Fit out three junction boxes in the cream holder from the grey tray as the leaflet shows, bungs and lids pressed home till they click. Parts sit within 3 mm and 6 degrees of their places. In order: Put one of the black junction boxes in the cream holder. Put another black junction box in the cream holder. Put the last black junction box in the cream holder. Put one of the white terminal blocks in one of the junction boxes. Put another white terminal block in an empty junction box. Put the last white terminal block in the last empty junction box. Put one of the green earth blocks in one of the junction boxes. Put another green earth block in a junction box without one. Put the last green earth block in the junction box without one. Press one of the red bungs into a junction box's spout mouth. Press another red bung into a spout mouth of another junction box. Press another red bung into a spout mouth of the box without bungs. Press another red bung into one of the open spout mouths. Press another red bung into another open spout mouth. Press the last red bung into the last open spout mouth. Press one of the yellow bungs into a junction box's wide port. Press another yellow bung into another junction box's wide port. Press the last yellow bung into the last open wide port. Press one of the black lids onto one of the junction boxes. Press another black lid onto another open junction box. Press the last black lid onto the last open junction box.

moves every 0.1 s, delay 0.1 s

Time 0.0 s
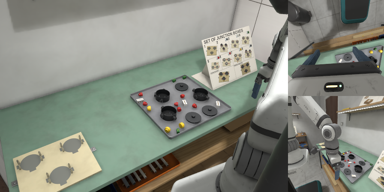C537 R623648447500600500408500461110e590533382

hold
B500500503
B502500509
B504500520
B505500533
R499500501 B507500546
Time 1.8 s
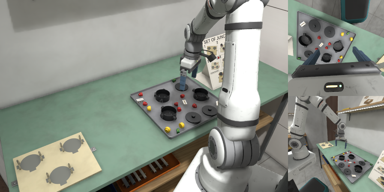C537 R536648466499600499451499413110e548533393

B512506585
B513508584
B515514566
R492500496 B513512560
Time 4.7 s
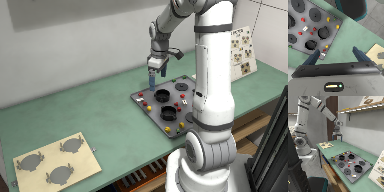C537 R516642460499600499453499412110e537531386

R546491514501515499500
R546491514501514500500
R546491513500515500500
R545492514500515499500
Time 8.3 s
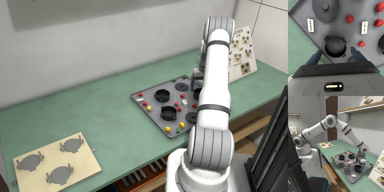C537 R576694517500600500400500494097e562579445

hold
hold
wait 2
R500508500
R501516500
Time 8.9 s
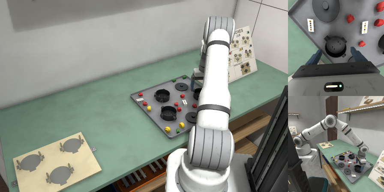C537 R576694517500600500400500494097e562579445

R501519500
R500515501
hold
R499503500
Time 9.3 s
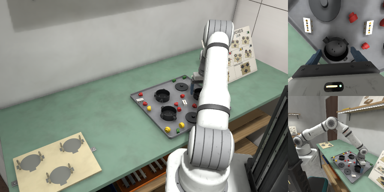C537 R576700517500600500400500494097e562583447

hold
R500500499500500500477
hold
hold
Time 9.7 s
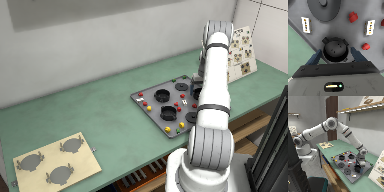C537 R576701517500600500400500494087e562583447

hold
hold
hold
hold
hold
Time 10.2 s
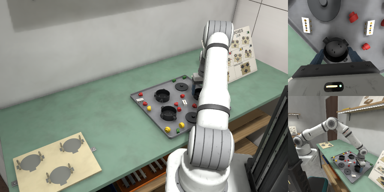C537 R576701517500600500400500494077e562583447

R500489500
R499477500
R492467496500497500500
R482466490500494500500
R468474482499491500500
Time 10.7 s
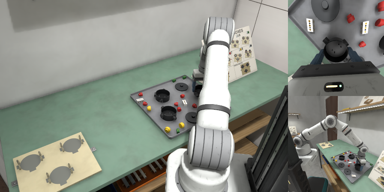C537 R574691516500600501400500491077e560575442

R457484476499489500500
R450493472499487500500
R449497472500487500500
R450499471500488500500
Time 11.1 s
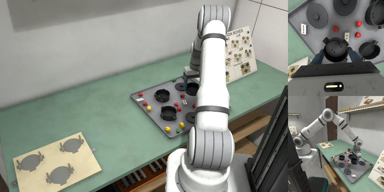C537 R557685506500600500403500475077e550564436

R450500472500488500500
R449500472500487501500
R449500472500487501500
R449500471499488500500
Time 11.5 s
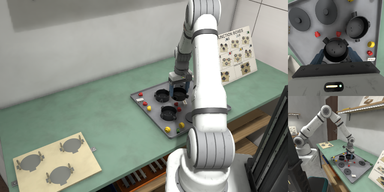C537 R537686494500600501409500459077e539558431

R449499471499488500500
R449500472500488500500
R450499472500487501500
R450500472500487501500
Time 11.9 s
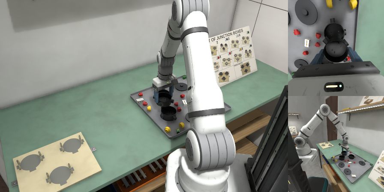C537 R516685483501600501417501444077e527554425

R449499472499488501500
R449500471499488500500
R449500471500488500500
R449500471500487500500
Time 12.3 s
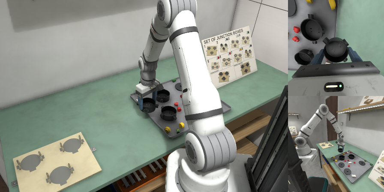C537 R496685471501600500429500430078e516552419

R449499472500487501500
R450500472499488501500
R450500471500488501500
R449500471500488500500
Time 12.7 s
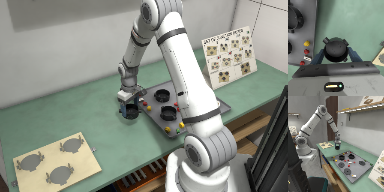C537 R476685459500600500442500419078e505552413

R449499471500487500500
R449499472499488500500
R450500472499488501500
R450500471500488501500
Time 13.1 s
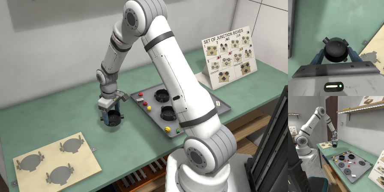C537 R455685447501600500457500410078e494554406

R450500471500487501500
R449499471500487500500
R450501472499488500500
R451502472500488501500
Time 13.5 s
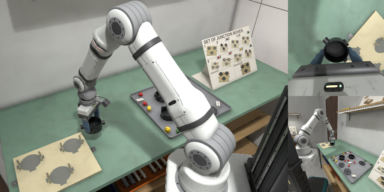C537 R435685435501600500474500404078e483557399

R454505474500489501500
R463510479500490501500
R474515485500492500500
R487512493500495500500
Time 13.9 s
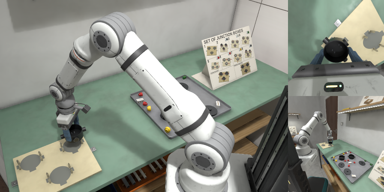C537 R418689425500600500488500401078e474564395

R495504498
hold
hold
hold
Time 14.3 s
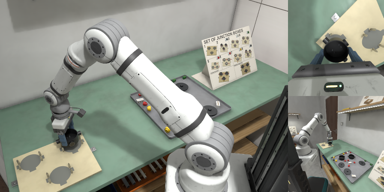C537 R416691424500600500491500400078e473565395

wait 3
R503506501
R505511501
R504515501
R501514500
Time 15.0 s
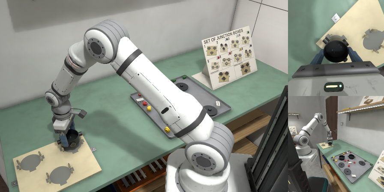C537 R417694425500600500491500400078e472567396

R500514500
R500511500
R500506500
hold
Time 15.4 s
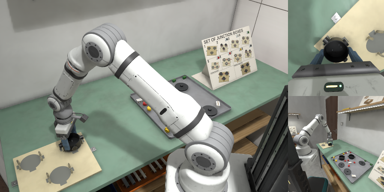C537 R417699425500600500491500400078e470569397

hold
hold
R501500500500500500517
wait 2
R500499500
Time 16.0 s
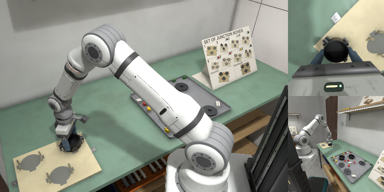C537 R417699425500600500491500400085e471569397

hold
hold
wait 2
R500489500
R502477501500501500500
